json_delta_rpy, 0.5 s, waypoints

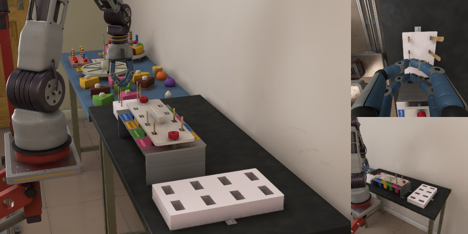R 599 333 143, 1 0 -100, 100 0 1, 0, tips 18 -5 145, 18 7 146, -18 5 145, -18 -4 145. Camera 222 -1509 698, 28 89 -35, 95 -31 -1

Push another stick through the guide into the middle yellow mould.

{"arm": {"position": {"x": -0.2, "y": -27.3, "z": 108.9}, "thumb": {"thumb_x": 0.1, "thumb_y": 22.1, "thumb_z": -13.0}, "index": {"index_x": 0.0, "index_y": -32.0, "index_z": -21.1}, "middle": {"middle_x": 0.0, "middle_y": -30.5, "middle_z": -19.9}, "ring": {"ring_x": 0.0, "ring_y": 30.2, "ring_z": -19.8}}}
